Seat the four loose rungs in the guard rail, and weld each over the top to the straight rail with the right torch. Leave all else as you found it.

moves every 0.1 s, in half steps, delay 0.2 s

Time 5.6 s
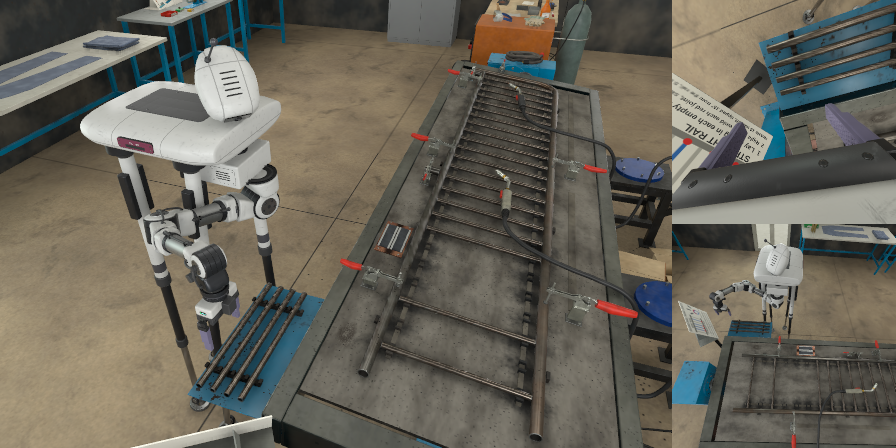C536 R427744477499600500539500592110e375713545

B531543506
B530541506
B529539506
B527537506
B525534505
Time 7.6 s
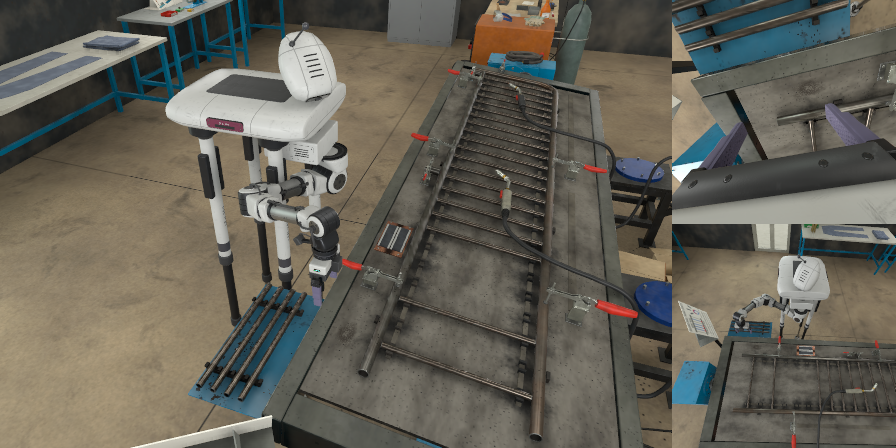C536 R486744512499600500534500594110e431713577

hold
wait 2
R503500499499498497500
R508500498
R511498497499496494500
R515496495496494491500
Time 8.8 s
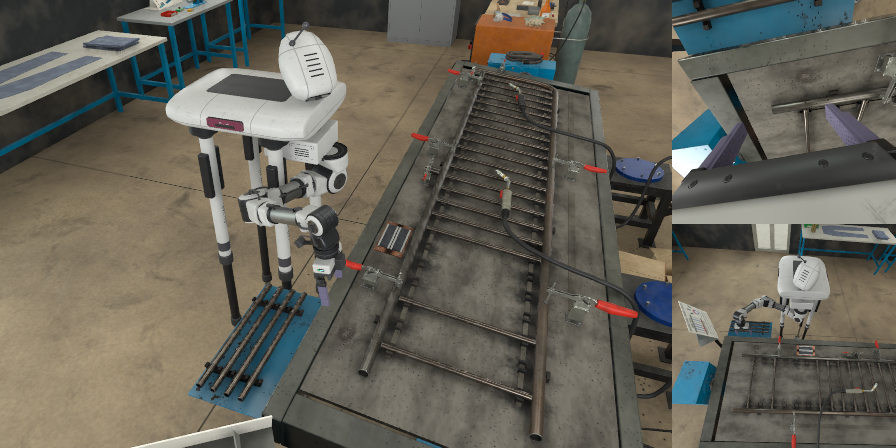C536 R492743510512599497527500596110e431718576

R529488492493490477500e500540496
R530488490492488476500e504546493
R530484490488488474500e504550493
R528482489487488471500
R524480489489490469500e508554495
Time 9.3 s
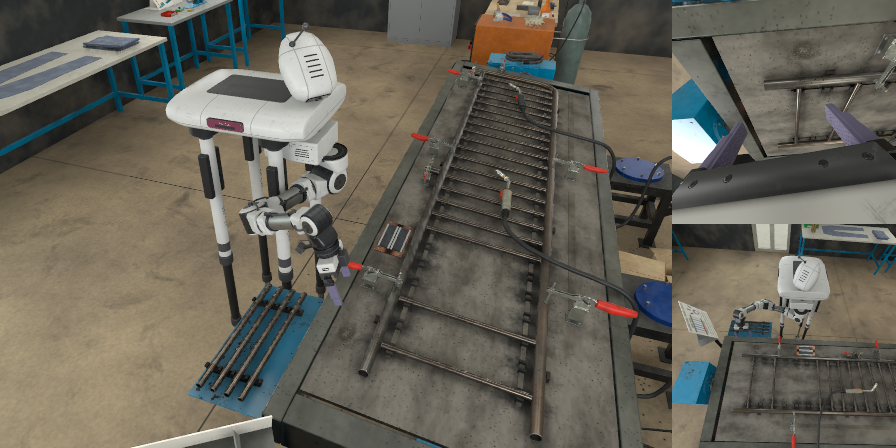C536 R500740508533594492517503599110e432730574

R520478487488490467500e508562498
R516476486486492465500e510562499
R511472486485494464500e513566501
R505470484484496462500e518570502
R499470483486498458500e520574506
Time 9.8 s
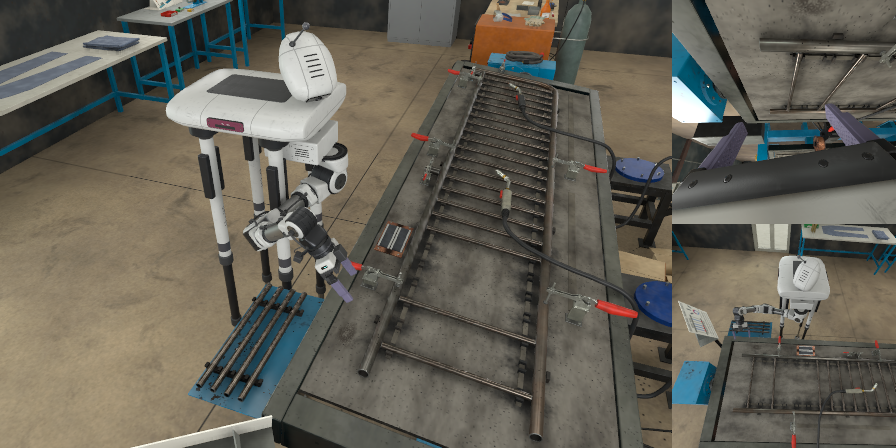C536 R505734504561578485511511599110e434745574

R492466483489502453500e525574506
R488458485494506449500e529572506
R485450490502508444500e537568504
R486442496512508439500e544562501
R485434502527506434500e549552497
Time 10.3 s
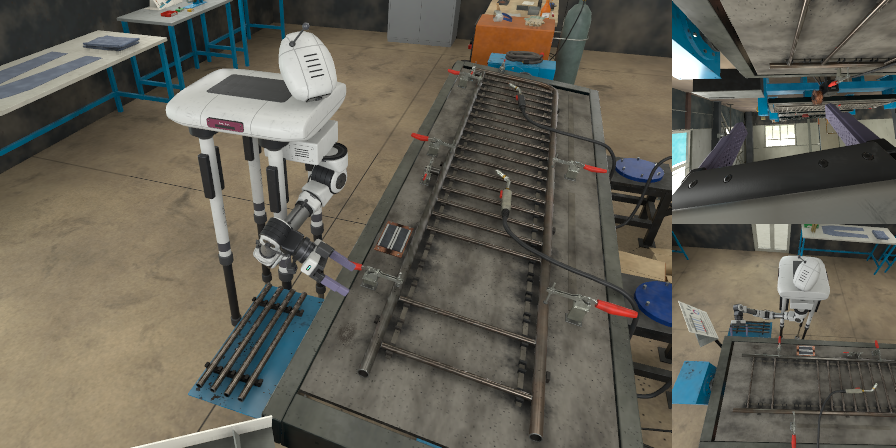C536 R503723501587543478519512597110e441764575

R485424509539500430500e555544494
R483418515550492427500e560536490
R478422517557484427500e563532490
R470430514561480429500e565530491
R469440509561478437500e566528492
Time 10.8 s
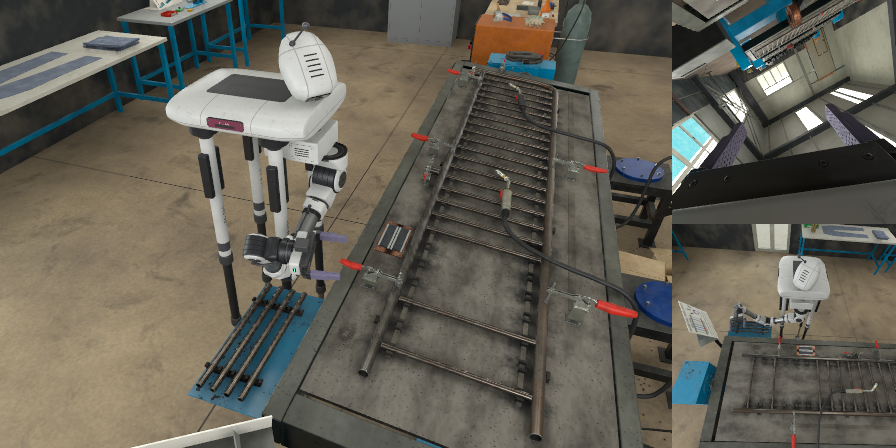C536 R498703503598489485510463593110e456775573

R471452498560482445500e565524494
R475466487561488455500e566522496
R479476477559496462500e567520499
R480484468560506464500e568520500
R475490461562516465500e568518505
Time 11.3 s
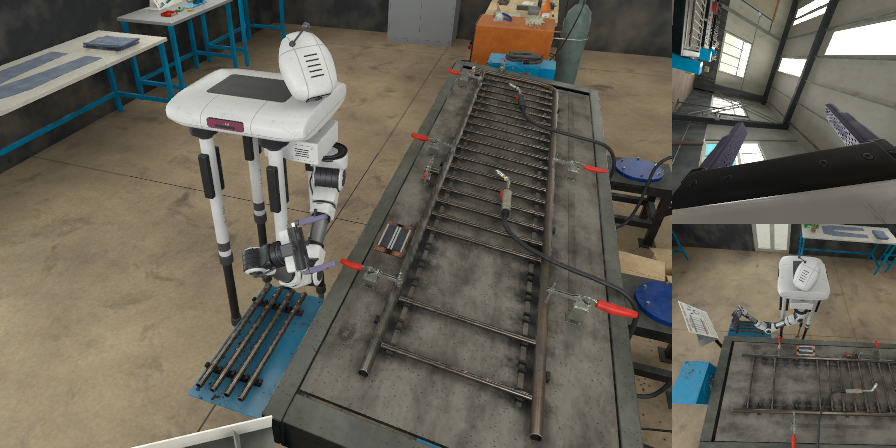C536 R490692502586453479473423558110e473781572

R463498458560522464500e568518507
R447504460556528459500e567516509
R432514462552534455500e565516512
R419520468544538452500e563514516
R410528474536544454500e563512516
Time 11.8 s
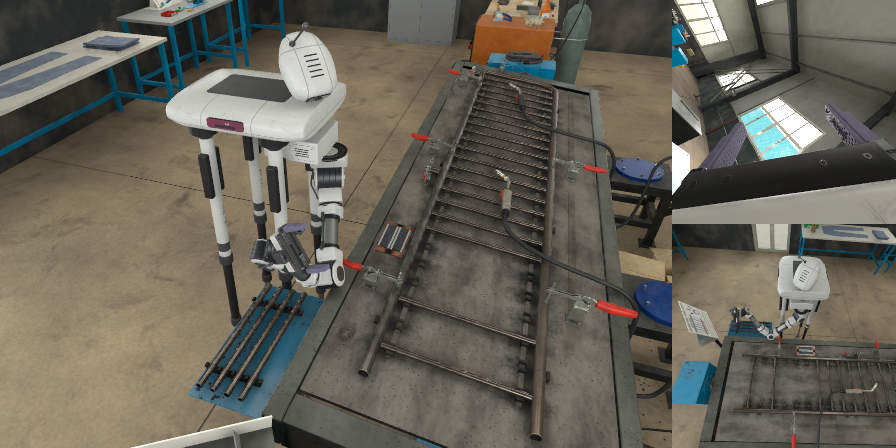C536 R478692491558449437450416522110e490785574

R502502497502502501500
hold
R501500498500500500500
R504500500
hold
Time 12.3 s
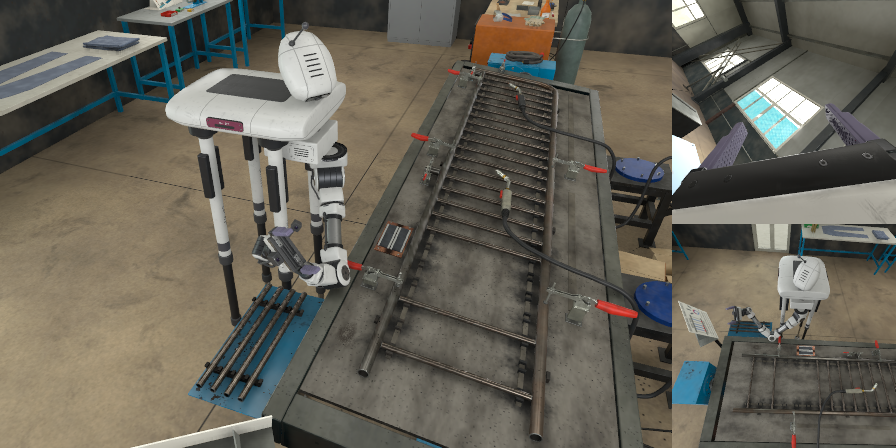C536 R475692490553449432447418520110e492786574

R502500497500500500500
R498496492
R495490490
R494486491
hold
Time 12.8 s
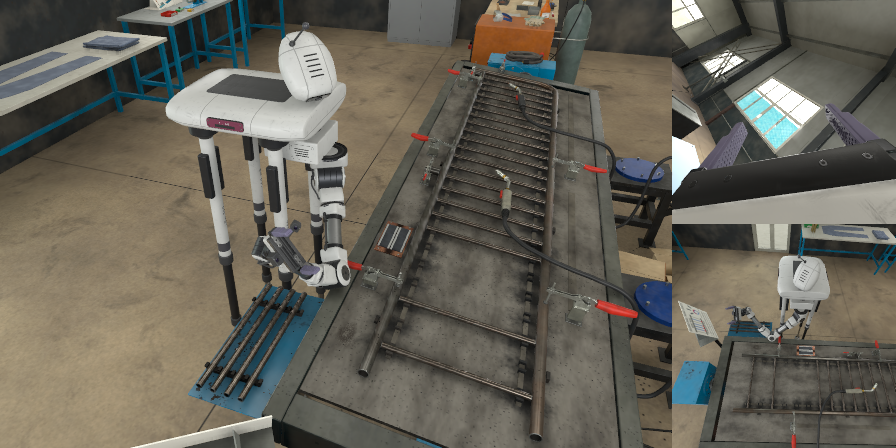C536 R475691489553449432447418520110e491784573

hold
hold
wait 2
R497496498498502499500
R490488494495508497500
R480476487490516496500
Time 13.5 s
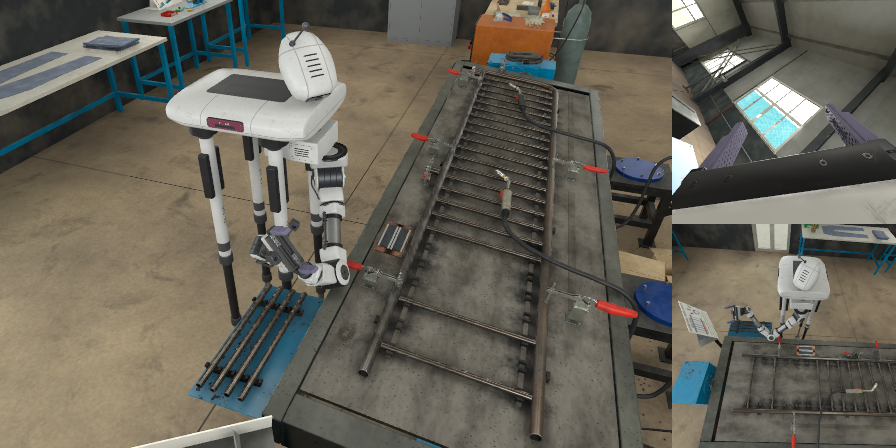C536 R473690488552449432447418521110e491783572

R468464483485526493500e522484490
R457456478482534491500e533478488
R448452477481542488500e539474487
R435452476481552486500e543470487
R426456479483560485500e550466489
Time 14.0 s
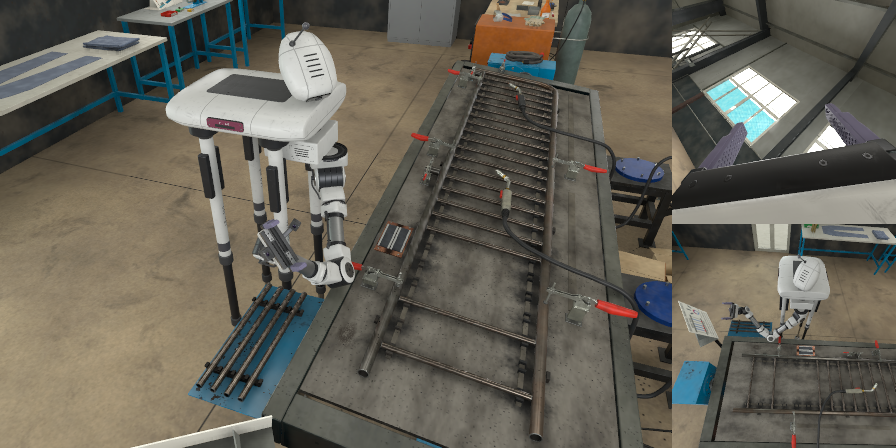C536 R464680483530436429450426545110e497778569

R419464482486568484500e556460490
R417480486493572481500e564458493
R420498492501574479500e566456496
R426516498511576479500e568452500
R433532505518576478500e571448504
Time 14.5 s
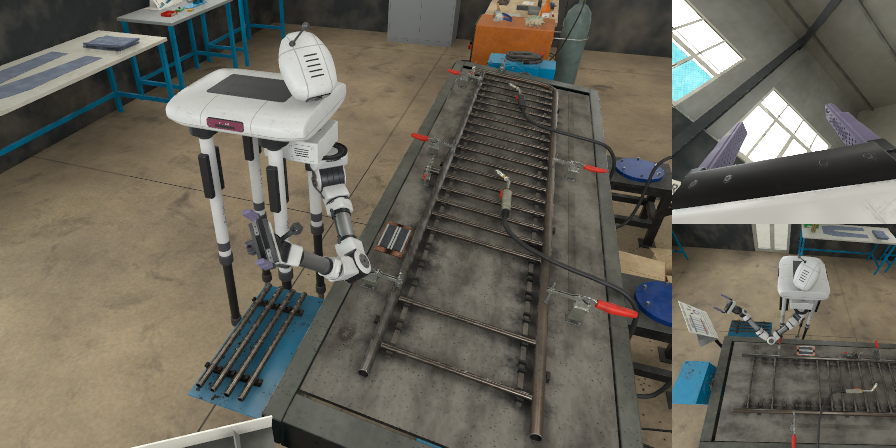C536 R443673479477429434478438575110e511768567

R447548509528572478500
R461562513534566476500
R477568518537560478500
R492570521539552479500e556458516
R505566522540546480500e552460518
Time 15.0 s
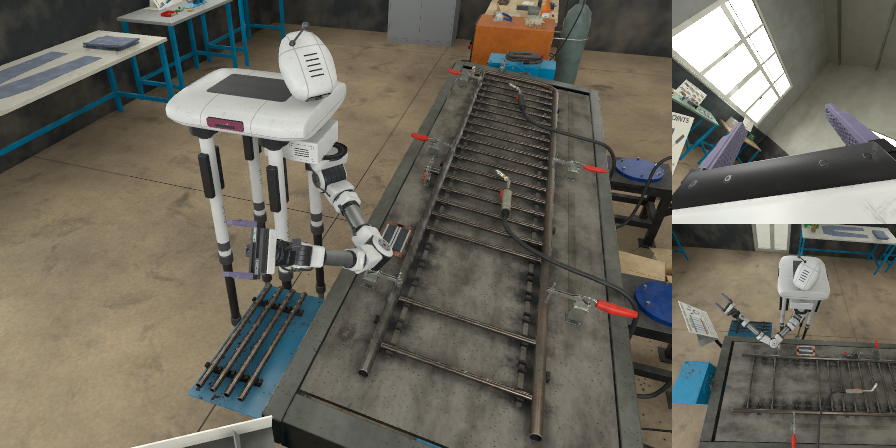C536 R430686482428453450509421561110e528756569

R512562522539538482500e544460516
R515552521534530483500e537466516
R516542519527522486500
R515530514521516489500
R509518508513510494500
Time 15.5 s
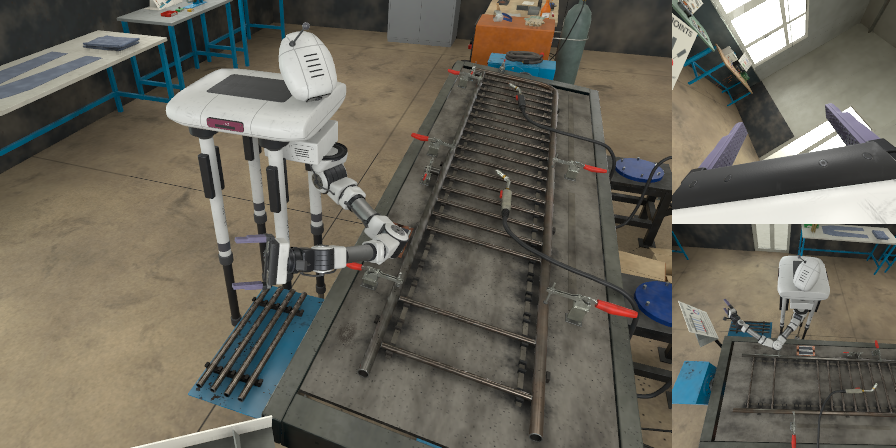C536 R433701487409479465511405528110e539747573

R502508504
hold
hold
hold
R496502502
R479516518499506490500
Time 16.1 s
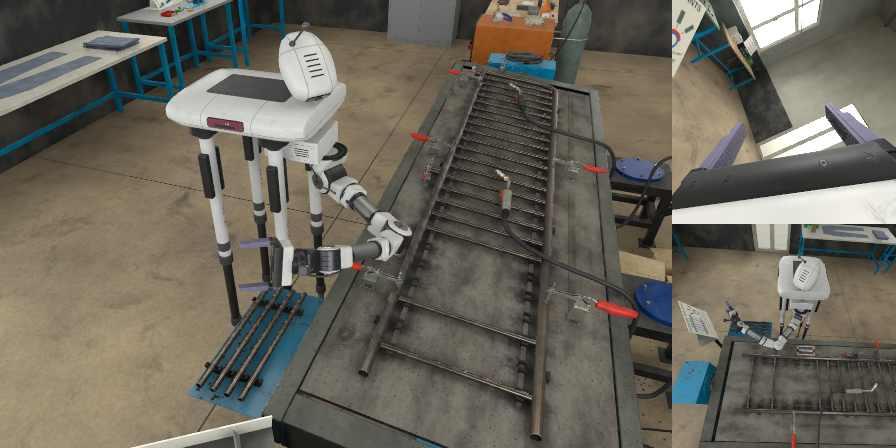C536 R434703489407484468509403522110e540746574

R448548553500518474500e497480493
R418590593500532451500e495464490
R412642626502540428500e495452490
R436688644502542409500e493432489
R484718646505540394500e495426490
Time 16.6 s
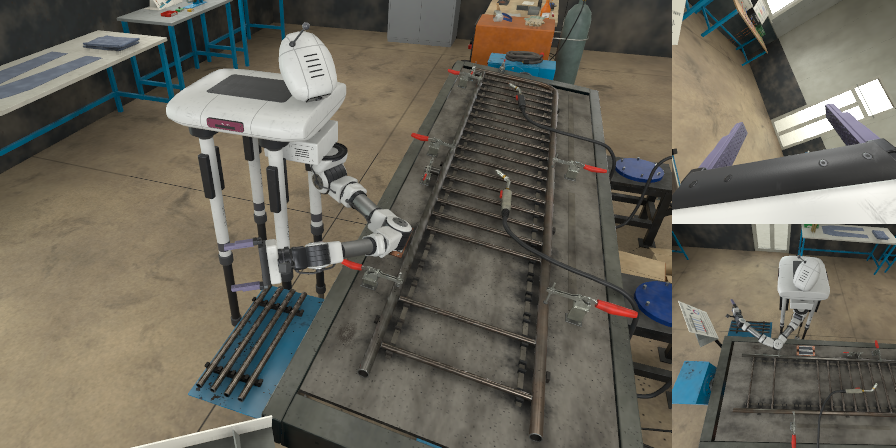C536 R419722507402516488481404523110e540739572

R545726632504532384500e488420493
R600704605500520382500e484416495
R635666575494510388500e487428499
R643612547489504404500e484436499
R623570525488500424500e486448500
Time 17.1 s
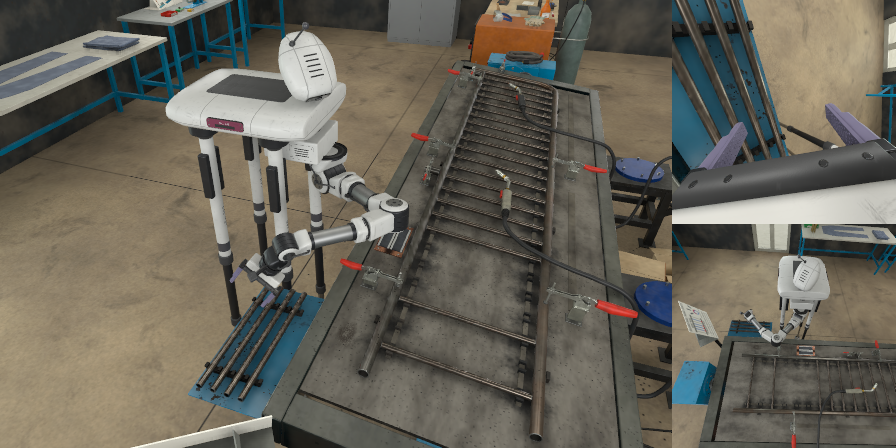C536 R433776538461592507414461534110e538719571

R587536512490500449500e488464500
R545514504495500474500
hold
hold
hold
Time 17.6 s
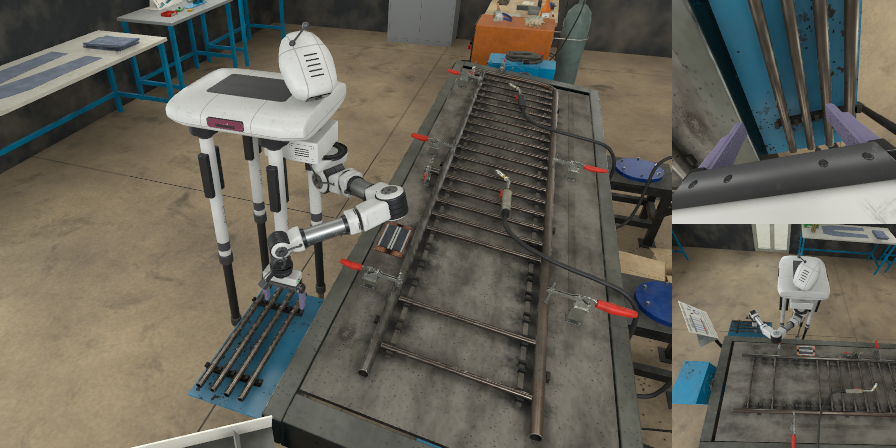C536 R452786541500600500406500535110e536711572

R500500500500500500460
R500500500500500500460
R500500500500500500460
hold
R500500500500500500460
R500500500500500500460
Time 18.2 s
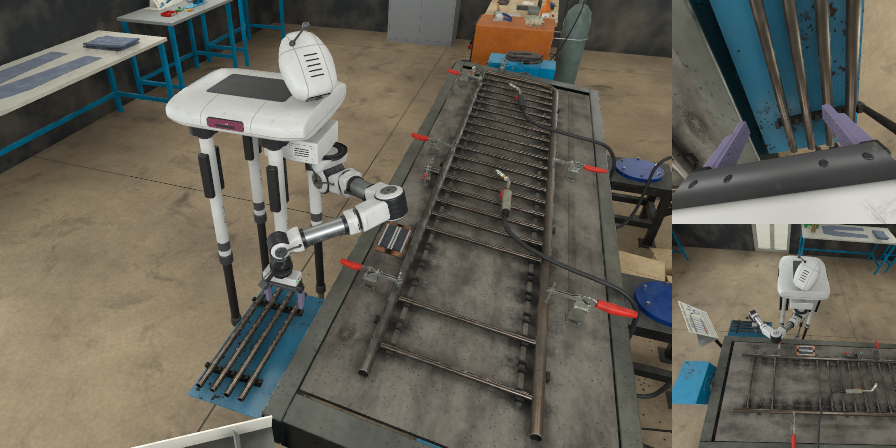C536 R452786541500600500406500535087e536711571

R500500500500500500464
hold
hold
hold
hold
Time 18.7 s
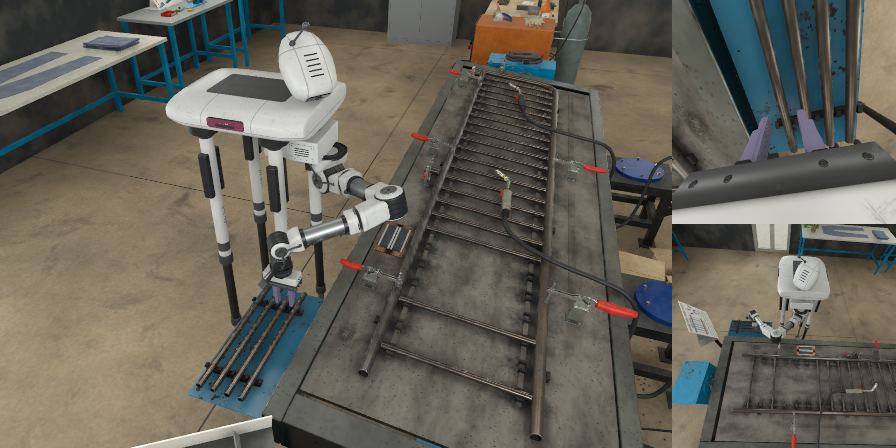C536 R452786541500600500406500535037e536711571

hold
R492518476
R484538450
R478552430499500502500
R478558422
R479562428
R481562443
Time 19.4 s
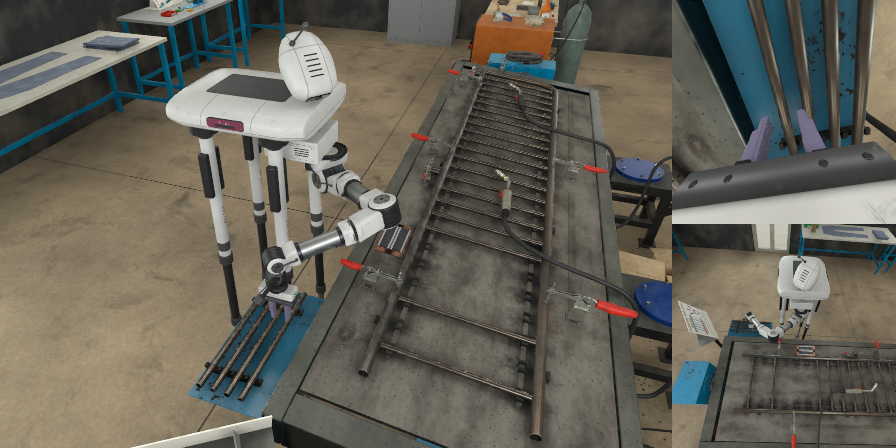C536 R448796528500600500406499535037e528719566

R489556465497502501500
R494544482
R499524494
R500508500
R500502500
